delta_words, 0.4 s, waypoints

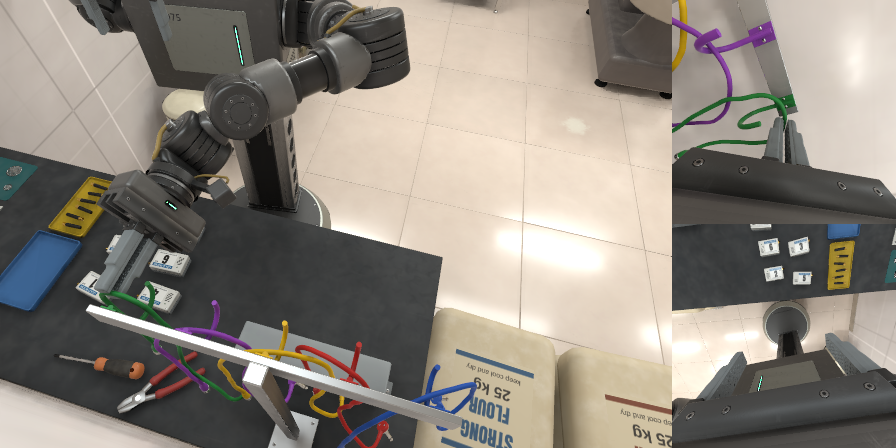R -361 413 695, 0 100 0, -99 0 14, 110. L -241 411 189, -27 6 -96, -51 -86 9, 5. Base. Camera 879, 1 83 55, 100 -2 0

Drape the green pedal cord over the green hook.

R right 1 L right 1 down 49 tipaway 0 close 5 B500500500
